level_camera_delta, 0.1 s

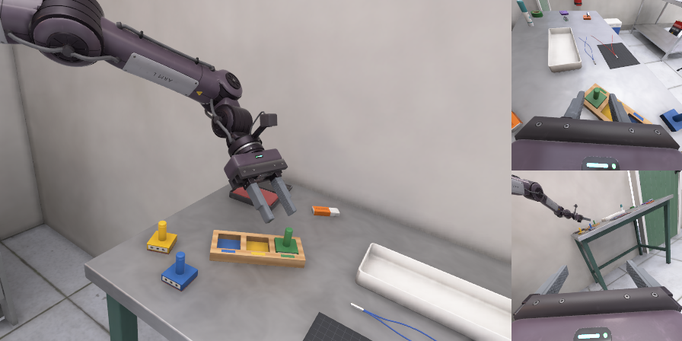R -524 380 28, 80 7 59, 55 27 -79, 110. L 80 303 500, 51 56 -66, -79 0 -61, 45. Camera 1176, 5 41 91, 99 -12 0

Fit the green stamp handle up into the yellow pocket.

R500500500500500500500 L508516488500495500487
